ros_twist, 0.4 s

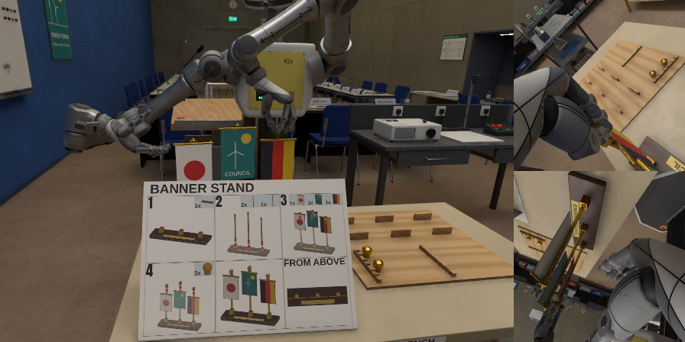R 407 -427 293, 23 91 33, -10 36 -93, 104, tips 9 -10 133, 25 112 135, 7 113 135, -11 113 131. L 482 -75 311, -1 0 -100, -28 -96 0, 0, tips 18 -46 131, 24 -53 134, 8 -71 136, -12 -50 130. Base. Camera 1481 -293 509, -94 15 -31, 15 99 2

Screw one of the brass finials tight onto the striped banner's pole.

right_twist: {linear: {x: -0.001, y: 0.000, z: 0.000}, angular: {x: 0.00, y: 0.00, z: 0.00}}
right_gripper: {position: 0.104}
right_thumb: {thumb_x: 0.000, thumb_y: 0.000, thumb_z: 0.000}
right_index: {index_x: 0.000, index_y: 0.000, index_z: 0.000}
right_middle: {middle_x: 0.000, middle_y: 0.000, middle_z: 0.000}
right_ring: {ring_x: 0.000, ring_y: 0.000, ring_z: 0.000}
left_twist: {linear: {x: -0.005, y: -0.009, z: -0.001}, angular: {x: -0.01, y: 0.00, z: -0.67}}
left_gripper: {position: 0.000}
left_thumb: {thumb_x: 0.008, thumb_y: -0.007, thumb_z: -0.004}
left_index: {index_x: -0.002, index_y: 0.004, index_z: 0.000}
left_middle: {middle_x: 0.000, middle_y: -0.005, middle_z: 0.006}
left_ring: {ring_x: -0.001, ring_y: 0.003, ring_z: 0.000}
cmd_vel: {linear: {x: 0.000, y: 0.000}, angular: {z: 0.000}}
